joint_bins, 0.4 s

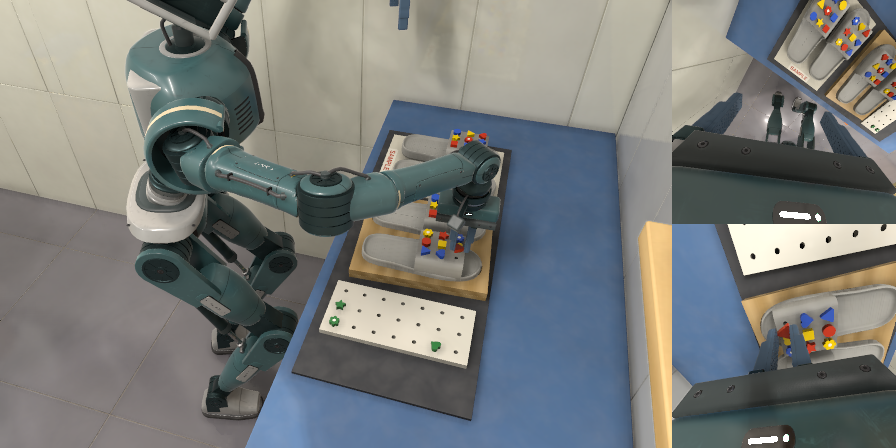R joints 103 45 -110 75 -78 82 -44, 547 -316 120, -1 0 -100, -95 32 1, 17. L joints 141 23 -125 72 -44 97 -143, 485 168 383, 0 0 -100, 0 -100 0, 110. Torso joints 344. Base. Camera 242 -1096 971, 5 71 -70, 100 -9 -1

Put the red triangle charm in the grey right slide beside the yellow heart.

124 128 127 128 126 124 128 29 128 128 128 128 128 128 128 255 128 128 128 128
